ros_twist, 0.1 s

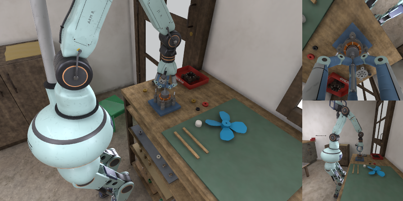R 372 -33 128, 1 3 -100, -25 97 2, 4, tips 0 -10 132, 10 5 132, -8 5 132. Base. Camera -101 -642 666, 42 65 -63, 85 -53 1

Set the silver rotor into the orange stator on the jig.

twist: {linear: {x: 0.003, y: 0.000, z: -0.022}, angular: {x: 0.02, y: -0.04, z: 0.00}}
gripper: {position: 0.000}
thumb: {thumb_x: 0.000, thumb_y: 0.000, thumb_z: 0.000}
index: {index_x: -0.010, index_y: 0.008, index_z: -0.009}
middle: {middle_x: 0.000, middle_y: 0.000, middle_z: 0.000}
cmd_vel: {linear: {x: 0.000, y: 0.000}, angular: {z: 0.00}}
